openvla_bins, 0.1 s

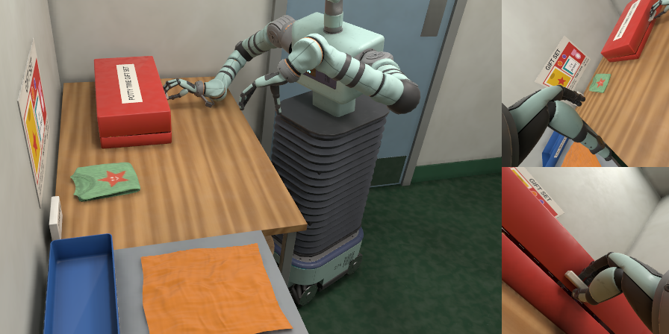R -329 -286 1900, -87 49 4, -41 -68 -60, 16, tips 13 25 105, 19 54 106, 3 54 105. L 27 -158 1290, -16 86 48, 98 17 1, 81, tips 12 11 103, 18 -89 104, 4 -89 106. Base. Camera 1671, 7 -84 -55

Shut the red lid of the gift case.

128 129 128 129 129 127 36 128 128 128 128 128 128 128 128 128 128 128 128 128 128 128 255 128 128 128 128 128 128 128 128 128 128 128 128
